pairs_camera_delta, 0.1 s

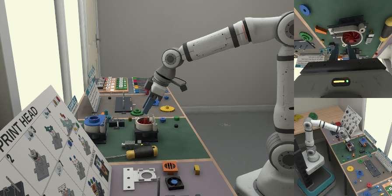R -4 40 953, -44 81 38, -1 42 -91, 28. Camera 1244, 1 -95 -31

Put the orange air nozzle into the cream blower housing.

position x=-2 y=-9 z=+35 rotation rx=+5.0 ry=-12.6 rz=-13.5
